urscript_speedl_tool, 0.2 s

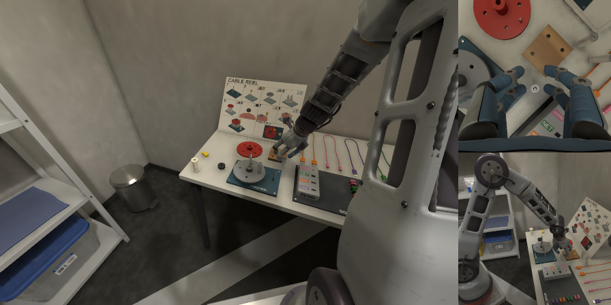R 230 445 546, -14 94 31, 92 0 40, 31, tips 18 -24 146, 18 23 146, -18 24 147, -18 -24 147. Base. Head -10 39. Camera 514, 0 63 78, 100 0 0

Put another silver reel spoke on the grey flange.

speedl(in_tool([-0.015, -0.005, 0.047, 0.00, 0.00, 0.00]), a=5)
rq_move(193)
set_thumb([0.000, 0.000, 0.000])
set_index([0.000, 0.000, 0.000])
set_middle([0.000, 0.000, 0.000])
set_ring([0.000, 0.000, 0.000])
set_base([0.000, 0.000, 0.00])
set_head([0.00, 0.00])
